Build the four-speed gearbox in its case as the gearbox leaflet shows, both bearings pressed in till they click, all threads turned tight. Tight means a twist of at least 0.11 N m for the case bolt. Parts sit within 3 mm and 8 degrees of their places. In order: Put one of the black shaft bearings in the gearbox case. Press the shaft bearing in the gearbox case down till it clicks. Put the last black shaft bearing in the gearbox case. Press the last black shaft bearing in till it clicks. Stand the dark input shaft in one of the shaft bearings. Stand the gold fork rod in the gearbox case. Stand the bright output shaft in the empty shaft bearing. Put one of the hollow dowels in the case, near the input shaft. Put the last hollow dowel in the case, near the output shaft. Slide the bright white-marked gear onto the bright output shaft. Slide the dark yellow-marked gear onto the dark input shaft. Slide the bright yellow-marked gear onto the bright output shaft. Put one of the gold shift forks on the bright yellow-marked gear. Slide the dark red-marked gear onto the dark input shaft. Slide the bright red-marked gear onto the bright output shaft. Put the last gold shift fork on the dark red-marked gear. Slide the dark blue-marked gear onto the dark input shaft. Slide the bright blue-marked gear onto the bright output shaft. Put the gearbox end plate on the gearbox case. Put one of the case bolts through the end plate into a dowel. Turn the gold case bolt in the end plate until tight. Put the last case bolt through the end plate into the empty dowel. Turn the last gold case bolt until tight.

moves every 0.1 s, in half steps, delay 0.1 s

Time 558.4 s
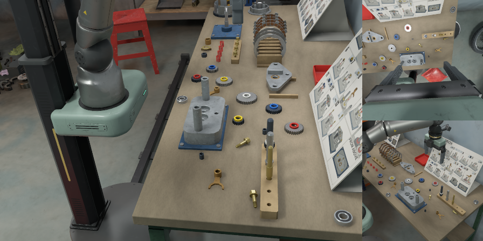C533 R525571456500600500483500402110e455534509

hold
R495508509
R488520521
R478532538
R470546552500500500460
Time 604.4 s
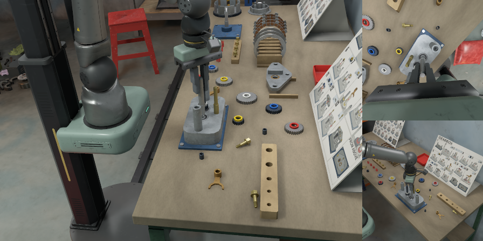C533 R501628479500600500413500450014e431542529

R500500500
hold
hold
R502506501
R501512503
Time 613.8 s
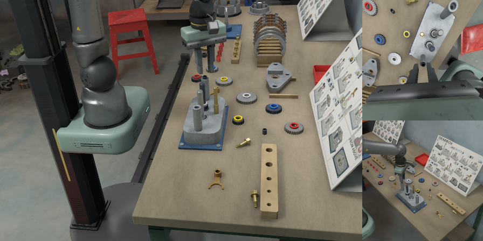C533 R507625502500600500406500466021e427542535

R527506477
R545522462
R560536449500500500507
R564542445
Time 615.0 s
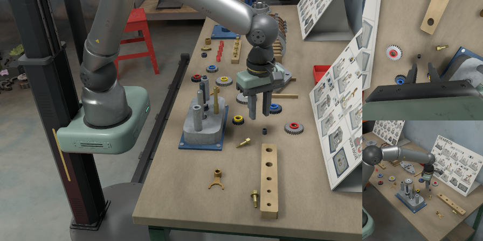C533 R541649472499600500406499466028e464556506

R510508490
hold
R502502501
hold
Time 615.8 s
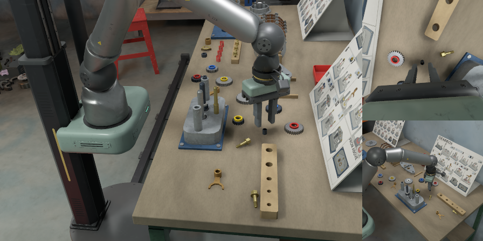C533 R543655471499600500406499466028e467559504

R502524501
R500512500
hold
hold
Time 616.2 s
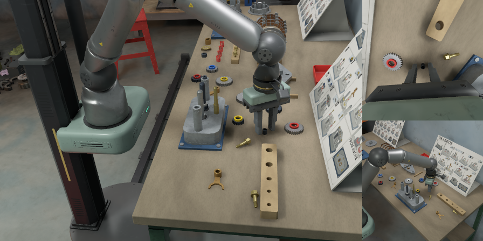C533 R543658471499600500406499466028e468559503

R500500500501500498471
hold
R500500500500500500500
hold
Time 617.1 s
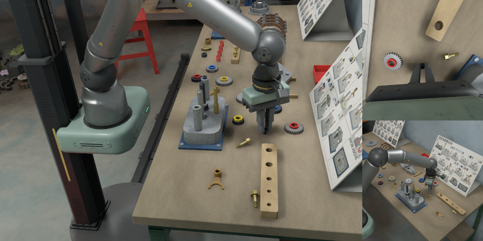C533 R542655471500600500406500466011e467558504

R459454495
R438448492
R421444489
R413442487
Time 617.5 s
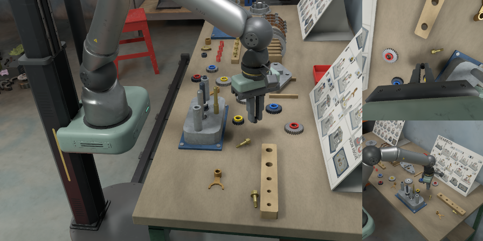C533 R531644469500600500406500466011e455551510

R412442488
R412442488
R414446489
R425462489
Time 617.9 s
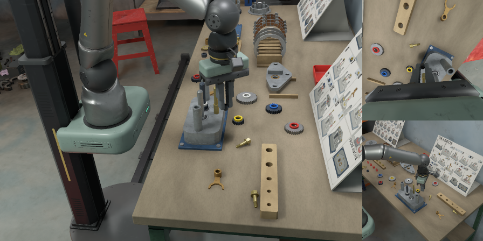C533 R512631467501600500406500466011e440545519

R438478492
R457490494
R472496496
R488500497
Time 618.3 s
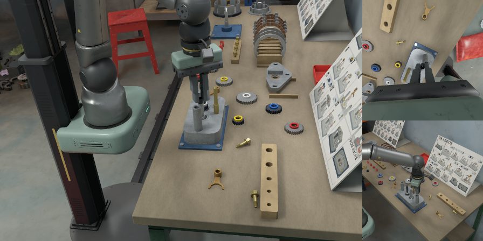C533 R500627465500600500406500466011e435543523

hold
hold
R500508500
R499514502
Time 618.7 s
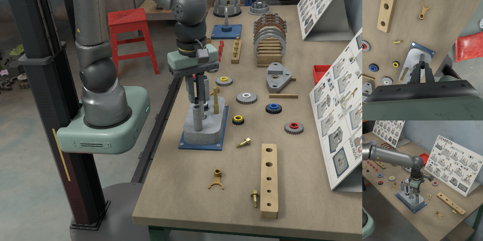C533 R499627465500600500406500466011e435543523

R500516500
R500514500
R500512500
R500510500
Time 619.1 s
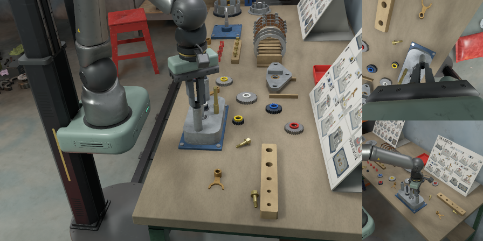C533 R499631465500600500406500466011e435543523

hold
hold
hold
R500500500500500500510
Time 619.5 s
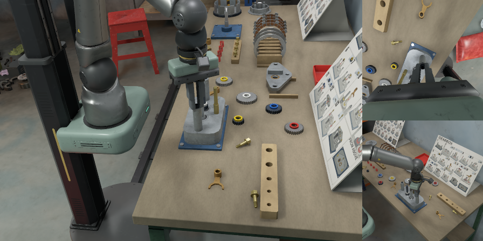C533 R499632465500600500406500466011e435543522

hold
hold
hold
R502492501
R502478504
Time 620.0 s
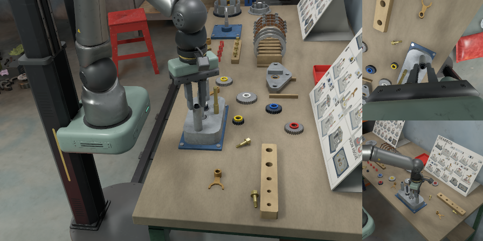C533 R499631465500600500406500466021e435543523

R503470506
R507474508500498500500
R516482521
R527488537500496500500
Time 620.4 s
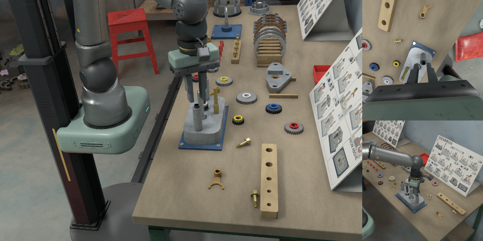C533 R500626467500600500406500465021e434543524

R538492554500494500517
R549496567500494500500
R555500576500494500500
R556504579500492500500
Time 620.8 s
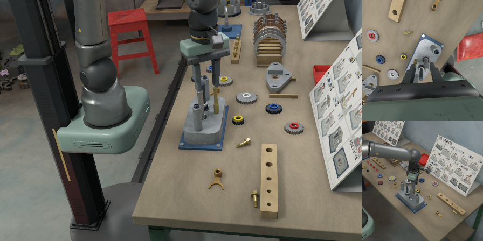C533 R509624480500600500408500461038e436543526

R554516575500492500500
R551534571500494500500
R549548567503494499500
R546554564501494498500
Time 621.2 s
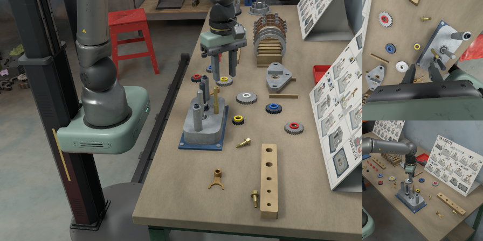C533 R521630496499600499410499456038e441544525

R545558563500494500500e539512481
R543558562500494500500
R540552555501494498500
R534544550501494498500
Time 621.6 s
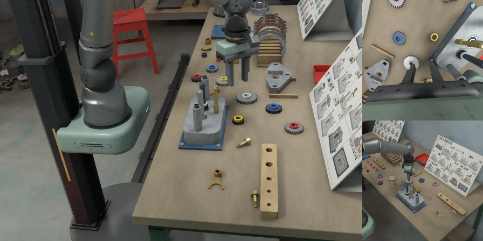C533 R531642510500600500412499452038e451547522

R524532535
R516520523500498500500
R509510512
hold
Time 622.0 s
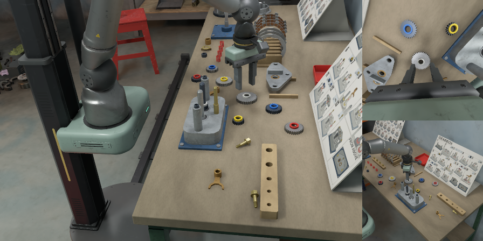C533 R536649517500600500413500450038e456549521

hold
hold
R501526498
R503548499
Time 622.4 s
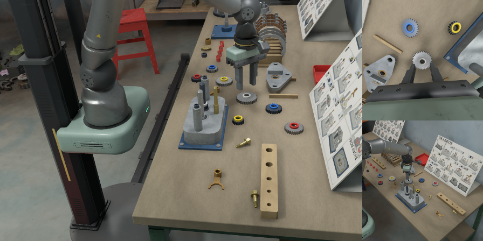C533 R536651517500600500413500450038e457549521

R503542499
R500524500
hold
hold
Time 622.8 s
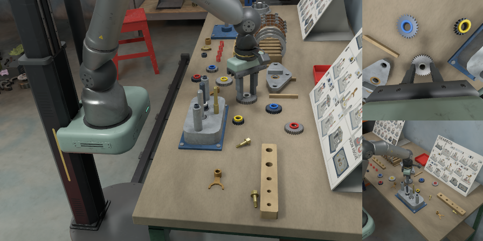C533 R537657517500600500413500450038e460551519

hold
R500500500500500500462
hold
hold
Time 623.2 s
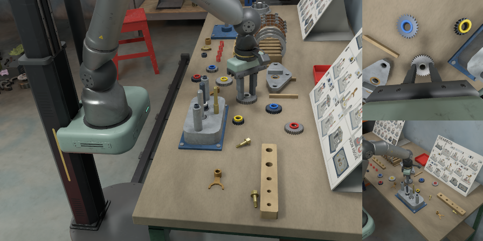C533 R537657517500600500413500450023e460551519

hold
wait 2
R499482497
R494464494
R484448484
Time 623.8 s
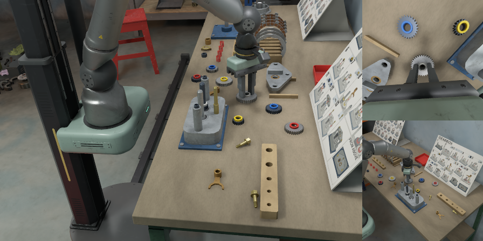C533 R536653516500600500413500450023e458549520

R473440471
R461434456
R452432447
R449430445
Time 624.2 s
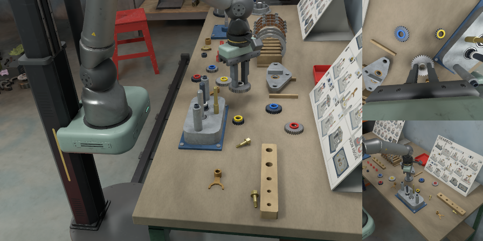C533 R528639507500600500413500450023e446545524

R449430445
R447432444
R446438441500500500500
R442458436
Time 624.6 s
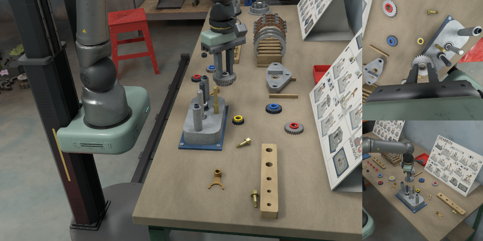C533 R516625495500600500413500450023e435543529

R439480434
R445494440
R455502451
R469504466
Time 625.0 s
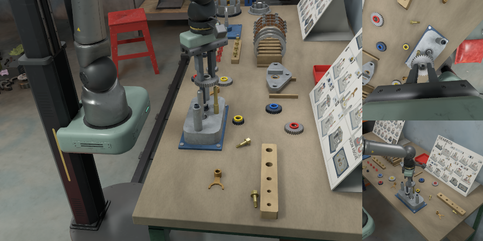C533 R504623482500600500413500450023e430542530

R482502480
R492500491
hold
hold
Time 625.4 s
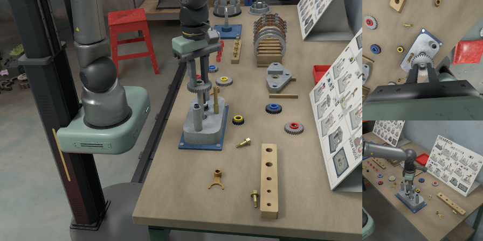C533 R501623479500600500413500450023e430542530

R499506502
R499512502
R500516500
R500520500
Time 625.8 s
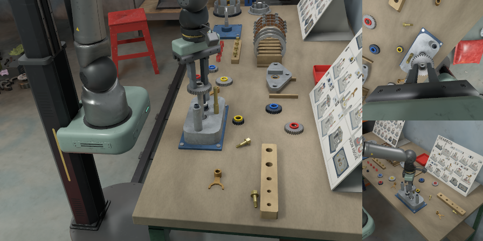C533 R501625479500600500413500450023e430542530

R500522500
R500524500
R500526500
R500530500
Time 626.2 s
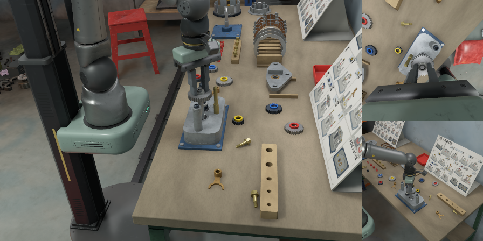C533 R501631479500600500413500450023e432542529

R500538500
R500544500
R500542500
R500536500
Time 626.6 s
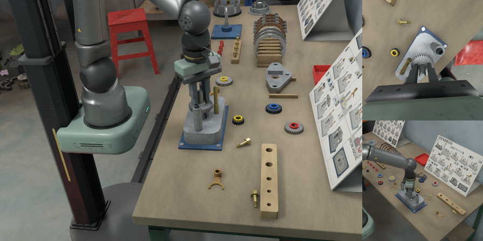C533 R501641479500600500413500450023e434543526

R500528500
R499520502
R500510500
hold
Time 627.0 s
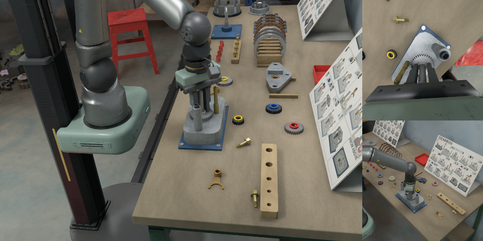C533 R501645479500600500413500450023e436543524

R500500500
hold
R500502500500500500510
R500502500500500500509
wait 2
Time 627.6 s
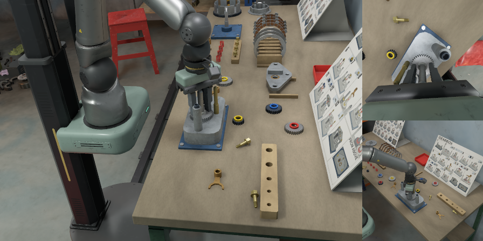C533 R501645479500600500413500450033e436543524

R500496500
R500482500
R500462500
R500440500
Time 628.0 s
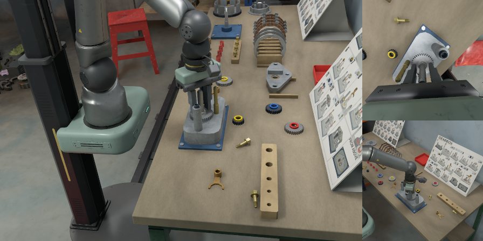C533 R501641479500600500413500450032e434543526

R500426500
R503430502500496500500
R510442503502494501500
R516466505502492501500
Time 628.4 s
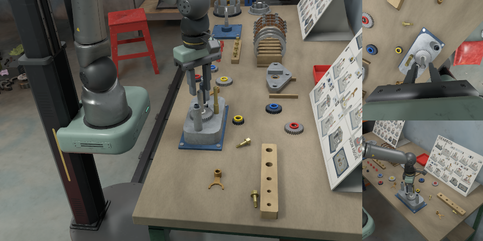C533 R502626480500600500415500448032e431542529

R525486505500486500500
R539498509500476500500
R552502514500470500506
R557504517500466500500
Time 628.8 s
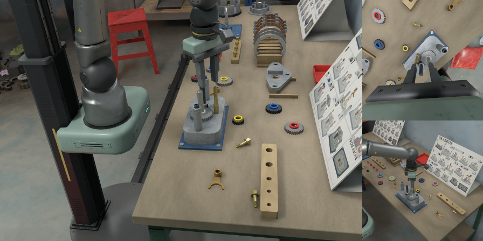C533 R511625482500600500424500435038e435543526

R555508516500468500500
R544518512500474500500
R532532509500480500500
R528558507499484497500e527510474
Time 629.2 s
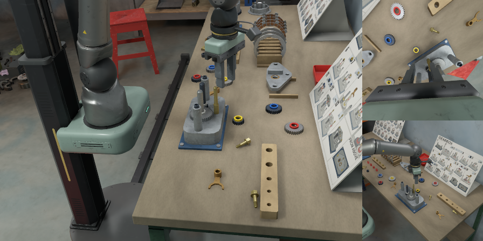C533 R520629485499600500439500420038e442545522

R528582507500484500500
R522582506500486500500
R519566507499488497500
R511542504
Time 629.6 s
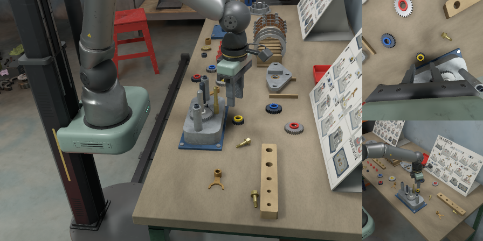C533 R526645486500600500448500414038e449548516

R508526502500496500500
R502512501
hold
hold
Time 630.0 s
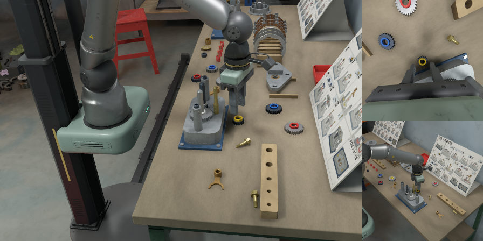C533 R526649486500600500450500413038e451548514

hold
R502526501
R502548501
R502542501
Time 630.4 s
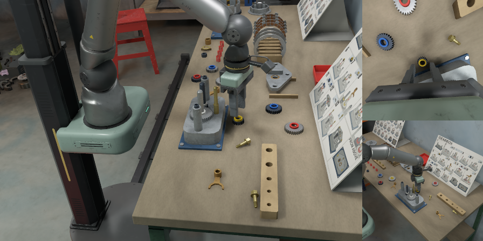C533 R527654486500600500450500413038e453549513

R500522500
R500512500
R500504500
hold
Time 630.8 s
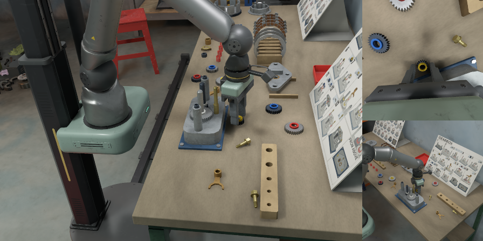C533 R527657486500600500450500413038e455550512

R500500500500500500462
R500500500
hold
hold
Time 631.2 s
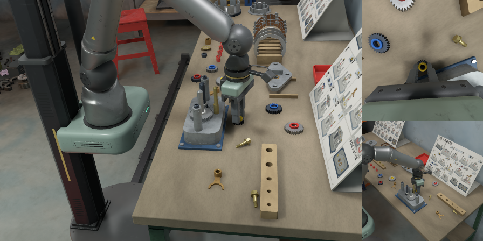C533 R527657486500600500450500413023e455550512

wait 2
R500482500
R497460501
R490438501500504500500
R485424503500508500500
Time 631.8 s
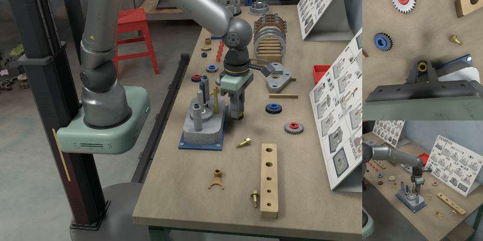C533 R526649487500600500449500414023e451548515

R477412503500510500500
R473408503500512500500
R468410503500514500500
R462422506501516503500
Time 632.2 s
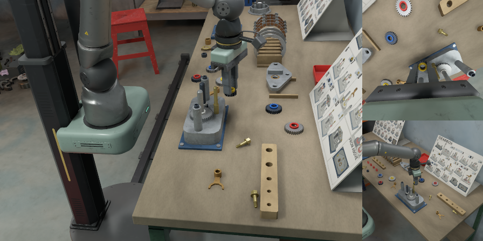C533 R520629487501600500441500419022e441544523

R453450505501520503500
R448476507500522500500
R445494507500522500500
R449502508500520500500
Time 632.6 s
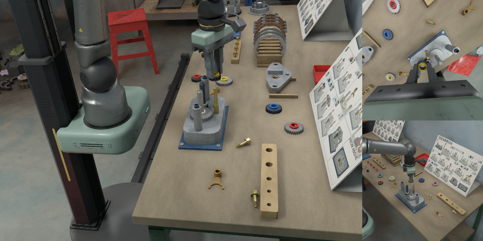C533 R509622489500600500429500429023e431542531

R465504505502516501500
R477502503500510500500
hold
R497500501500502500500
